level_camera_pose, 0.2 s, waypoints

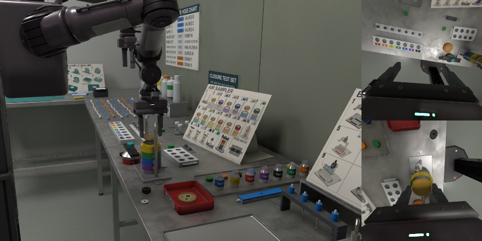R -104 303 1095, 0 100 0, -94 0 -35, 54. L -232 88 1462, 0 100 0, 43 0 -90, 110. Base. Camera 454, 0 23 97, 100 -1 0
R474576524500600500406500465054 L442522615500600500543500410110 B500500500

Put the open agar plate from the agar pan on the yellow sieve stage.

R474576524500600500406500465052
